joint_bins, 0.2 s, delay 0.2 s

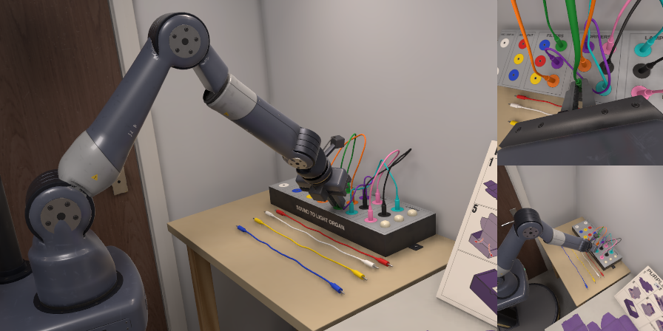R joints 2 50 83 59 24 -84, 667 58 75, 54 33 -77, 53 -85 1, 10. Torso joints 535. Base. Camera 61 -956 554, 34 89 -30, 91 -39 -11

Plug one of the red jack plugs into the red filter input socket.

129 124 131 128 129 127 58 128 128 128 128
